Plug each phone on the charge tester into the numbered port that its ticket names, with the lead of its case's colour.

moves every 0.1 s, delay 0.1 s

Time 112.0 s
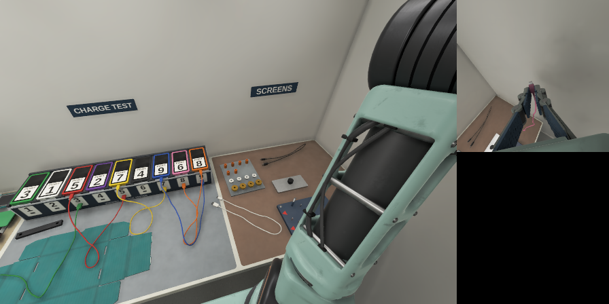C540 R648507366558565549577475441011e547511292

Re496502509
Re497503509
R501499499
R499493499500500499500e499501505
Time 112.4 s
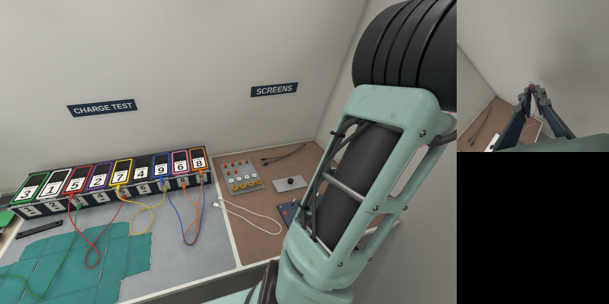C540 R648507366558565549577475441011e545512296

R497486499502499498500e498500502
R490483501503498497500e493497496
R484482501502498497500e488494490
R476485502501497499500e487494490
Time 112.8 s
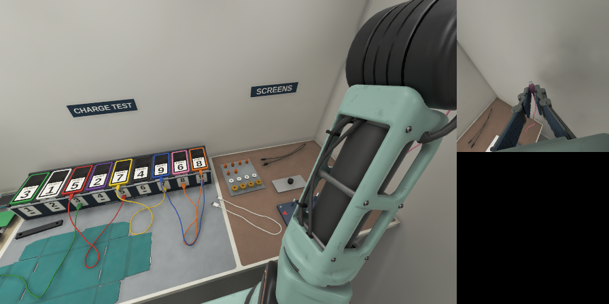C540 R646502366559562551577474442011e544512296

R471490503499496501500
R466494504498496502500
R460494505498495503500
R452495505497493505500
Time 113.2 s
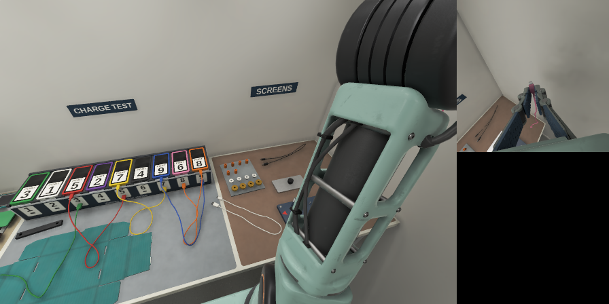C540 R634497367557562554580474446011e538509292

R447497506496492506500
R441499507496491506500
R434500508496490507500
R429501507496490508500
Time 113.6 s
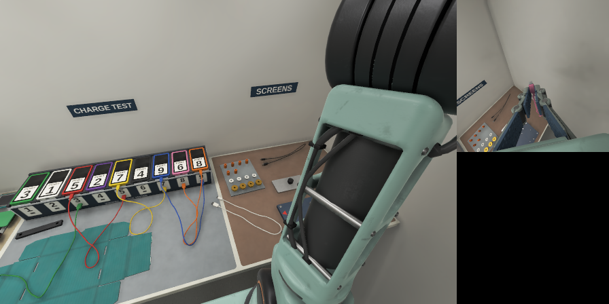C540 R612495369546569556587477456011e532507286

R426502508495489508500
R426504508495488508500
R431505508495489507500
R437508507495490507500
